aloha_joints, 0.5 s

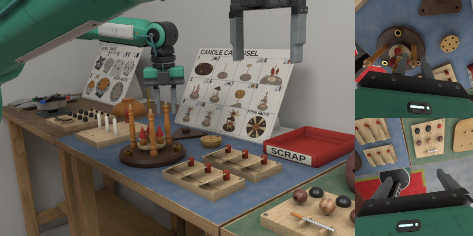R joints 141 71 -124 104 -71 101 -150, 499 -457 303, 0 0 -100, 0 -100 0, 110. L joints 98 13 -100 85 -82 83 -60, 606 -19 126, 0 1 -100, 76 -65 0, 32. Torso joints 651. Base. Camera -12 -865 362, 59 77 -24, 78 -62 -6
[1.709, 0.229, -1.748, 1.483, -1.427, 1.442, -1.040, 0.29, 2.464, 1.234, -2.166, 1.820, -1.248, 1.755, -2.610, 1.00, 0.651, 0.000, 0.000, 0.000]

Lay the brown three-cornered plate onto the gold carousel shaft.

[1.763, 0.241, -1.700, 1.390, -1.376, 1.529, -1.158, 0.40, 2.462, 1.231, -2.167, 1.818, -1.247, 1.754, -2.610, 1.00, 0.651, 0.000, 0.000, 0.000]
